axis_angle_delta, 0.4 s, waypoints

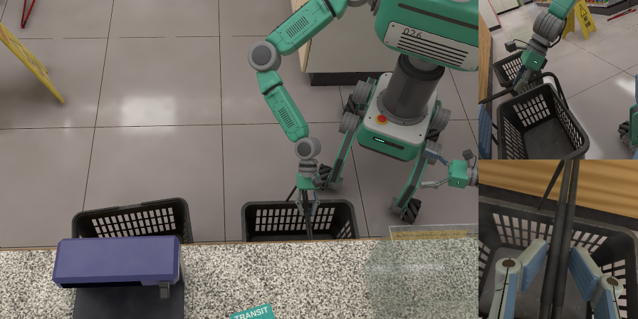R 596 -181 404, 67 33 -66, 44 -90 1, 24. L 386 107 572, 11 -98 -15, -99 -11 -5, 116. Base. Camera 1394 -113 1888, -51 -20 -84, -41 91 2

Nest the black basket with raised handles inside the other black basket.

right position: 0.0 0.0 0.0; rotation: 0.91 0.36 -0.19 0.1; gripper: 0.1
left position: 0.0 0.0 0.0
base: 0.0 0.0 0.0
